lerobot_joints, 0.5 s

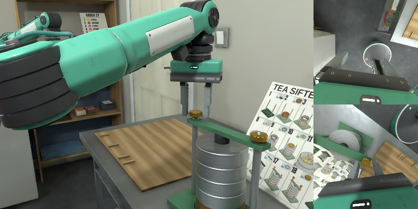R joints 113 74 -99 91 -83 103 158, 544 -537 239, 1 0 -100, -64 77 0, 40. L joints 113 69 -83 129 115 -106 64, 390 308 275, 0 0 -100, 0 -100 0, 110. Torso joints 548. Base. Camera 163 -1005 419, 49 83 -26, 86 -51 -2
{"right_j1.pos": 113.5, "right_j2.pos": 73.7, "right_j3.pos": -98.6, "right_j4.pos": 91.2, "right_j5.pos": -83.1, "right_j6.pos": 103.4, "right_j7.pos": 158.4, "right_grip.pos": 36, "left_j1.pos": 112.6, "left_j2.pos": 69.4, "left_j3.pos": -82.7, "left_j4.pos": 129.4, "left_j5.pos": 114.9, "left_j6.pos": -106.3, "left_j7.pos": 64.2, "left_grip.pos": 100, "t1.pos": 548.5, "forward.pos": 0.0, "left.pos": 0.0, "turn_left.pos": 0.0}

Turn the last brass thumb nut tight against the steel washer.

{"right_j1.pos": 112.9, "right_j2.pos": 73.7, "right_j3.pos": -98.0, "right_j4.pos": 91.2, "right_j5.pos": -83.3, "right_j6.pos": 103.3, "right_j7.pos": 117.3, "right_grip.pos": 36, "left_j1.pos": 112.6, "left_j2.pos": 69.4, "left_j3.pos": -82.8, "left_j4.pos": 129.4, "left_j5.pos": 114.8, "left_j6.pos": -106.3, "left_j7.pos": 64.2, "left_grip.pos": 100, "t1.pos": 549.2, "forward.pos": 0.0, "left.pos": 0.0, "turn_left.pos": 0.0}
